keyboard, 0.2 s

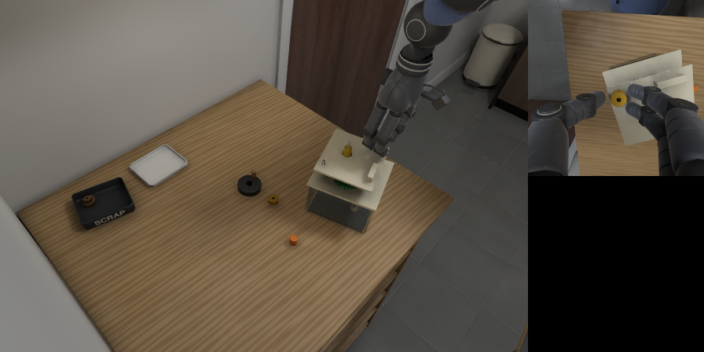R 283 575 631, -1 100 0, -72 -1 -69, 30, tips 0 -27 177, 15 26 178, -15 26 178. Base. Camera 754, 2 74 67, 100 -3 0

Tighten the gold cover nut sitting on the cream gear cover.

> a2 q20 x1
